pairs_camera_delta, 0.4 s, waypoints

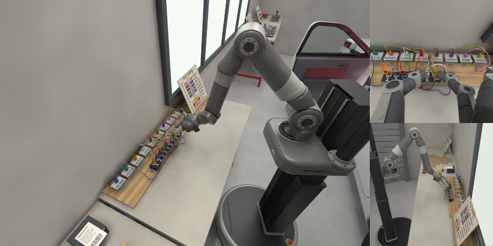R -55 33 1132, -67 26 69, 46 -58 67, 24, tips 0 -25 176, 30 125 157, 0 22 178, -30 125 157. Base. Camera 951, -1 -76 -65

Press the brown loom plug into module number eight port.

position x=+7 y=-7 z=+77 rotation rx=-1.4 ry=-1.7 rz=-0.5 grip=-1 thumb thumb_x=+0 thumb_y=+0 thumb_z=+0 index index_x=+0 index_y=+1 index_z=-1 middle middle_x=+0 middle_y=+1 middle_z=+0 ring ring_x=+0 ring_y=-1 ring_z=+0
